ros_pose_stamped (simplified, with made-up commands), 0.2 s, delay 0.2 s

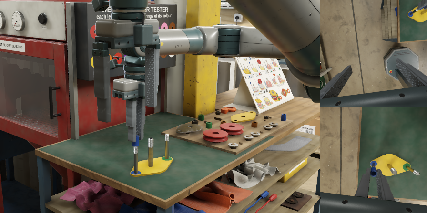R 596 167 118, 1 0 -100, -11 -99 0, 18. L 409 419 282, 0 0 -100, 0 -100 0, 128. Base. Camera -68 985 474, 56 -79 -25, -81 -58 2
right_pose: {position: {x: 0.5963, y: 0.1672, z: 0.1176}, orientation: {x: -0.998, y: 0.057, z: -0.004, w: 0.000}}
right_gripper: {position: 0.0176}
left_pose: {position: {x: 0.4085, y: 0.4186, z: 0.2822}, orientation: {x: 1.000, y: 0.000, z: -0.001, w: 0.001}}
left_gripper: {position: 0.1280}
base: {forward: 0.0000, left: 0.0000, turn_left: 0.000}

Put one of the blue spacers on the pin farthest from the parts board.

right_pose: {position: {x: 0.5965, y: 0.1674, z: 0.0737}, orientation: {x: -0.998, y: 0.057, z: -0.004, w: 0.000}}
right_gripper: {position: 0.0100}
left_pose: {position: {x: 0.4085, y: 0.4184, z: 0.2823}, orientation: {x: 1.000, y: 0.000, z: 0.000, w: 0.000}}
base: {forward: 0.0000, left: -0.0002, turn_left: 0.000}
